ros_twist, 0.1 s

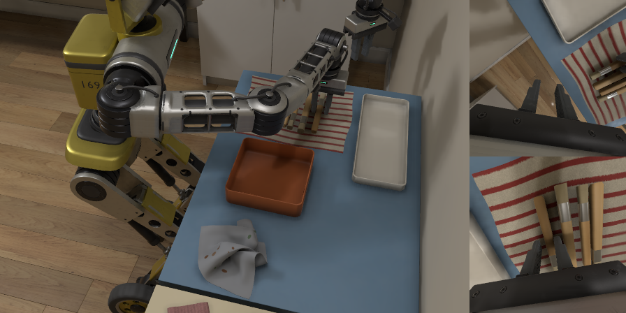R 476 94 28, 0 0 -100, -99 16 0, 23. L 577 249 106, 0 0 -100, -81 -59 0, 27. Base. Camera 377 -963 939, -9 68 -73, 99 12 -1

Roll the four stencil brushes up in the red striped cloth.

right_twist: {linear: {x: 0.033, y: -0.087, z: 0.125}, angular: {x: 0.01, y: -0.04, z: 0.59}}
right_gripper: {position: 0.023}
left_twist: {linear: {x: -0.004, y: -0.010, z: -0.010}, angular: {x: 0.00, y: 0.00, z: 0.00}}
left_gripper: {position: 0.027}
cmd_vel: {linear: {x: 0.000, y: 0.000}, angular: {z: 0.00}}
